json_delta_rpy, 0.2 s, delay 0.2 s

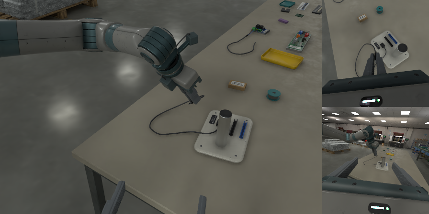R 573 -97 1035, 26 96 -7, 96 -26 -2, 128. L 697 323 938, 44 34 -83, 62 -79 0, 8. Camera 556 -410 1465, 5 80 -60, 100 -6 0

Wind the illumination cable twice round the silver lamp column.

{"left": {"position": {"x": 43.4, "y": -20.0, "z": 3.0}, "grip": 0.00}}
